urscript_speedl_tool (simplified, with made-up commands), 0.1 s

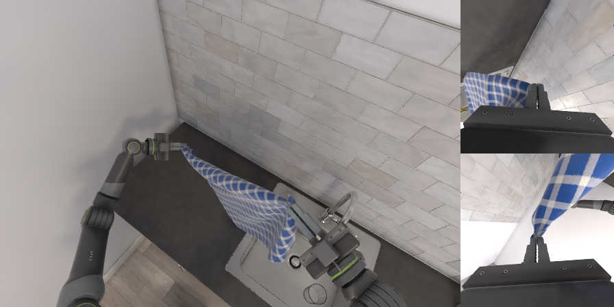R 168 483 183, -55 6 83, -62 64 -46, 3. L -154 839 598, 87 37 32, -1 -64 77, 2. Camera 1267, 5 83 56, 100 -6 0

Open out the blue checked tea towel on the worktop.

right: speedl(in_tool([0.020, 0.150, 0.033, -0.27, 0.04, 0.19]), a=5)
right: rq_move(242)
left: speedl(in_tool([0.088, -0.111, -0.054, -0.02, 0.20, 0.33]), a=5)
left: rq_move(255)
